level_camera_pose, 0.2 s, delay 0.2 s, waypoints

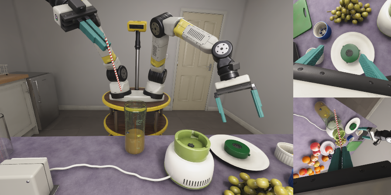R -129 -15 447, 72 67 -18, 55 -40 73, 5. L 357 211 452, 20 85 -49, -83 42 38, 101. Camera 365, 1 32 95, 100 -4 0
R468496362572567482555460573005 L589553363520585451417542538101

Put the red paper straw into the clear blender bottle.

R488496362574565483524498597007
